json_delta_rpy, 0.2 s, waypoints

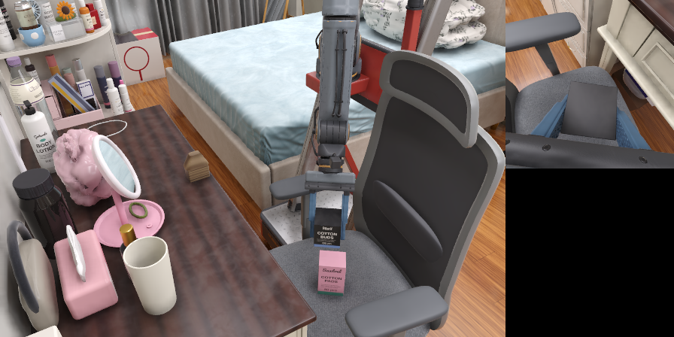R 421 459 710, 32 44 -84, 79 -61 -2, 68. Camera 921 1119 1502, -33 -75 -57, -89 44 -6

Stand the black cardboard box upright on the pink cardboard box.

{"arm": {"position": {"x": -17.0, "y": 7.9, "z": -52.4}, "rotation": {"roll": 0.1, "pitch": -0.1, "yaw": 0.4}, "grip": 0.49}}
